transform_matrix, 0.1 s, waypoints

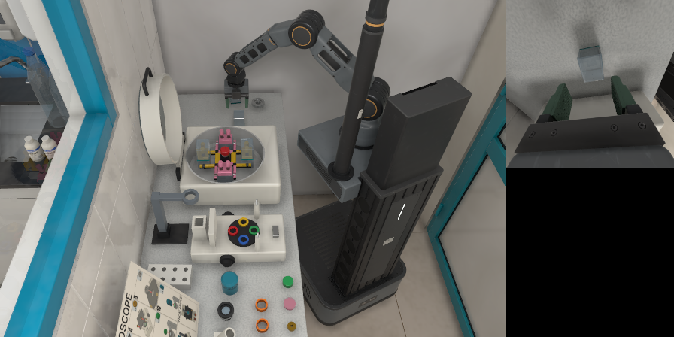R 461 319 118, -1 0 -100, -41 -91 0, 65. Base. Camera -785 834 1228, 60 -28 -75, -43 -90 0
matrix: 0.912 -0.410 -0.007 0.461 -0.410 -0.912 0.001 0.319 -0.007 0.002 -1.000 0.118; gripper: 0.065
base: 0.000 0.000 0.000

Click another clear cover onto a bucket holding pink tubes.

matrix: 0.912 -0.411 0.003 0.467 -0.411 -0.912 -0.004 0.314 0.004 0.002 -1.000 0.086
